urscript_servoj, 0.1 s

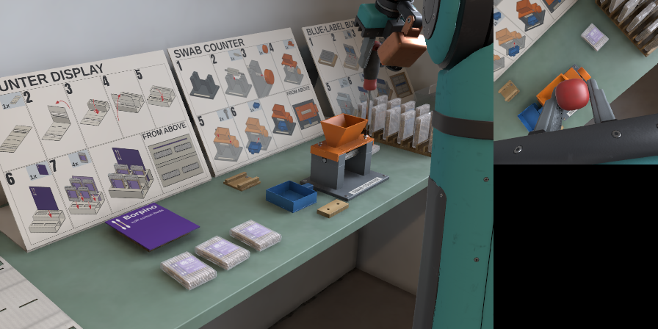R joints 46 4 89 11 64 154, 597 -493 260, 39 -16 -91, -38 -92 0, 32. Camera -125 416 500, 72 -58 -39, -62 -78 0
servoj([0.7950, 0.0731, 1.5525, 0.1882, 1.1167, 2.6938])
rq_move(181)

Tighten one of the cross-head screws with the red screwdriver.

servoj([0.7683, 0.1461, 1.4391, 0.0839, 1.3503, 2.7603])
rq_move(187)
